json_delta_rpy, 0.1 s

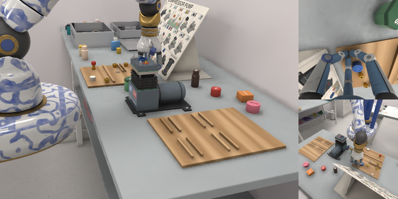R 499 225 24, 1 0 -100, -77 63 -1, 8, tips 0 -9 147, 10 6 147, -13 8 148. Base. Camera 167 -825 406, 28 87 -40, 96 -29 3

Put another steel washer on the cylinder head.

{"arm": {"position": {"x": -0.1, "y": -0.1, "z": 0.5}, "grip": 0.00, "thumb": {"thumb_x": 0.0, "thumb_y": 1.0, "thumb_z": 0.5}, "index": {"index_x": -1.1, "index_y": -1.1, "index_z": 0.1}}}
